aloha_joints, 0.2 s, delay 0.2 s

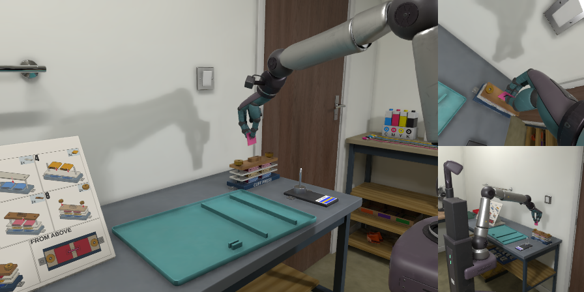R joints -23 21 -30 86 9 39 -7, 626 -7 173, -1 -11 -99, 100 -3 0, 0, tips 15 40 124, 24 54 125, 6 54 125, -10 43 56, -22 42 51. Torso joints 409. Base. Camera -50 785 355, 70 -68 -21, -70 -72 0
[-0.402, 0.367, -0.524, 1.497, 0.156, 0.677, -0.130, 0.00, 0.015, 0.040, 0.124, 0.024, 0.054, 0.125, 0.006, 0.054, 0.125, -0.010, 0.043, 0.056, -0.022, 0.042, 0.051, 0.409, 0.000, 0.000, 0.000]

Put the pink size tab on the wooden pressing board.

[-0.234, 0.465, -0.445, 1.468, 0.262, 0.599, -0.319, 0.00, 0.017, 0.055, 0.118, 0.022, 0.047, 0.122, 0.006, 0.047, 0.121, -0.010, 0.043, 0.056, -0.022, 0.042, 0.051, 0.409, 0.000, 0.000, 0.000]
